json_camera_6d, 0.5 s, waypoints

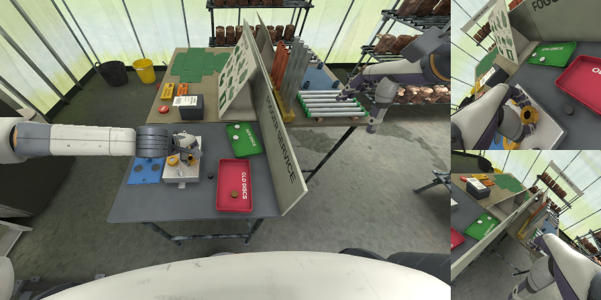R 307 -93 379, 0 61 79, -10 -78 61, 96, tips 15 -12 123, 21 106 124, 4 106 125, -13 107 122, -28 104 102. L -127 28 590, 0 62 79, -28 76 -59, 34, tips 15 -21 124, 24 -69 125, 6 -71 127, -10 -43 56, -22 -41 51. Base. Head -6 52. Camera 553, 0 -61 -79
{"right": {"position": [0.307, -0.093, 0.379], "rotation": [-0.995, 0.080, -0.063, -0.102, -0.785, 0.611], "gripper": 0.096, "thumb": [0.015, -0.012, 0.123], "index": [0.021, 0.106, 0.124], "middle": [0.004, 0.106, 0.125], "ring": [-0.013, 0.107, 0.122], "little": [-0.028, 0.104, 0.102]}, "left": {"position": [-0.127, 0.028, 0.590], "rotation": [0.959, 0.222, -0.175, -0.282, 0.755, -0.592], "gripper": 0.034, "thumb": [0.015, -0.021, 0.124], "index": [0.024, -0.069, 0.125], "middle": [0.006, -0.071, 0.127], "ring": [-0.010, -0.043, 0.056], "little": [-0.022, -0.041, 0.051]}, "base": [0.000, 0.000, 0.000], "head": [-0.102, 0.909]}

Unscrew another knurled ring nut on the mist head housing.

{"right": {"position": [0.308, -0.092, 0.378], "rotation": [-0.995, 0.080, -0.063, -0.102, -0.786, 0.610], "gripper": 0.096, "thumb": [0.015, -0.012, 0.123], "index": [0.021, 0.106, 0.124], "middle": [0.004, 0.106, 0.125], "ring": [-0.013, 0.107, 0.122], "little": [-0.028, 0.104, 0.102]}, "left": {"position": [-0.127, 0.031, 0.592], "rotation": [0.811, 0.465, -0.356, -0.586, 0.637, -0.502], "gripper": 0.046, "thumb": [0.014, -0.014, 0.124], "index": [0.025, -0.077, 0.125], "middle": [0.006, -0.078, 0.126], "ring": [-0.010, -0.042, 0.057], "little": [-0.021, -0.041, 0.052]}, "base": [0.000, 0.000, 0.000], "head": [-0.102, 0.909]}
